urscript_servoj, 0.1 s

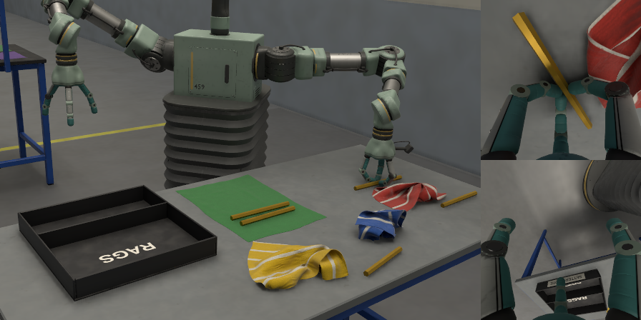R joints -30 130 26 114 -84 80 105, 414 -347 190, 0 0 -100, 0 100 0, 142, tips 0 -82 147, 71 41 147, -71 41 147. L joints 79 113 -101 119 -120 82 31, 187 564 2, 0 0 -100, 67 74 0, 7, tips 0 21 133, 6 -3 135, -7 -4 135. Torso joints 348. Base. Camera 1883 512 655, -92 -21 -34, -24 97 4
servoj([-0.5322, 2.2725, 0.4500, 1.9866, -1.4705, 1.3942, 1.8318]) # right
rq_move(0) # right
set_thumb([0.000, -0.082, 0.147]) # right
set_index([0.071, 0.041, 0.147]) # right
set_middle([-0.071, 0.041, 0.147]) # right
servoj([1.3822, 1.9799, -1.7630, 2.0773, -2.0957, 1.4323, 0.5386]) # left
rq_move(242) # left
set_thumb([0.000, 0.021, 0.133]) # left
set_index([0.006, -0.003, 0.135]) # left
set_middle([-0.007, -0.004, 0.135]) # left
set_torso([0.348])
set_base([0.000, 0.000, 0.0000])

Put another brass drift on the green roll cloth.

servoj([1.3805, 1.9811, -1.7592, 2.0759, -2.0930, 1.4362, 0.5338]) # left
rq_move(255) # left
set_thumb([0.000, 0.015, 0.130]) # left
set_index([-0.002, 0.002, 0.128]) # left
set_middle([0.002, 0.001, 0.128]) # left
